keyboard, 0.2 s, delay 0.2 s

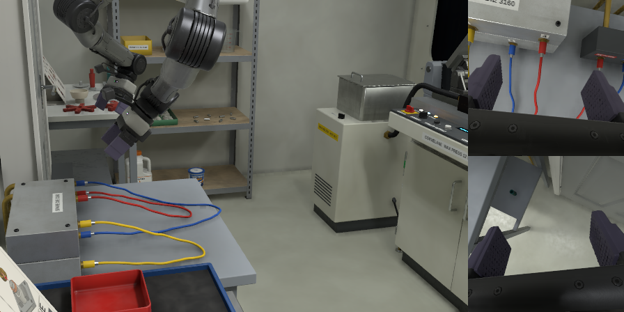R -403 471 1851, -38 81 -45, -77 0 64, 94. L -291 434 1330, -68 71 -20, -29 0 96, 94. Base. Camera 666, 1 32 95, 100 -3 0

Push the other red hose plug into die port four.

esc
